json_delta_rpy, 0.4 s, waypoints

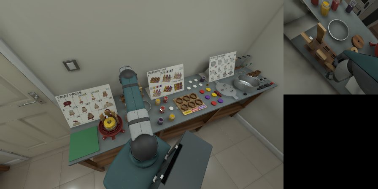R 579 -425 104, 53 -28 -80, -71 38 -60, 0, tips 16 41 123, 23 52 77, 5 53 80. Base. Head -53 49. Camera -13 110 902, 40 -53 -75, -80 -60 0

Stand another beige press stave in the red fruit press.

{"arm": {"rotation": {"roll": -0.1, "pitch": 0.1, "yaw": 0.0}, "thumb": {"thumb_x": 3.9, "thumb_y": 23.4, "thumb_z": -10.3}, "index": {"index_x": 0.0, "index_y": -0.1, "index_z": 0.0}, "middle": {"middle_x": 0.0, "middle_y": -0.1, "middle_z": 0.0}}, "head": {"pan": 0.1, "tilt": 0.0}}
